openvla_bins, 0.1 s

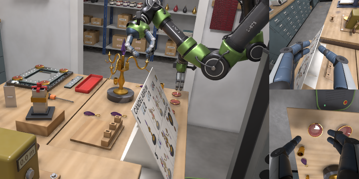R 252 -27 1466, -8 92 39, -5 39 -92, 71, tips 0 -45 146, 12 44 146, -12 44 146. L 27 -131 901, 13 84 -53, -99 15 -2, 22, tips 0 20 146, 12 -19 147, -12 -19 147. Base. Camera 602, 9 -91 -39

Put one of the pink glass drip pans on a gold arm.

127 135 131 131 128 128 145 128 128 128 128 128 128 128 128 128 128 128 128 128 128 128 45 128 128 128 128 128 128 128 128 128 128 128 128
